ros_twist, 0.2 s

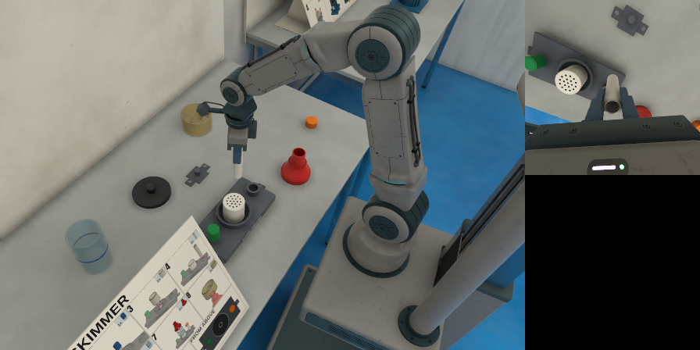R 472 -52 918, 1 1 -100, 41 -91 -1, 24. Base. Camera 136 618 1739, 23 -60 -77, -90 -42 6

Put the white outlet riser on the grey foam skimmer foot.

twist: {linear: {x: -0.146, y: -0.005, z: -0.029}, angular: {x: -0.04, y: 0.00, z: 0.26}}
gripper: {position: 0.015}
cmd_vel: {linear: {x: 0.000, y: 0.000}, angular: {z: 0.00}}
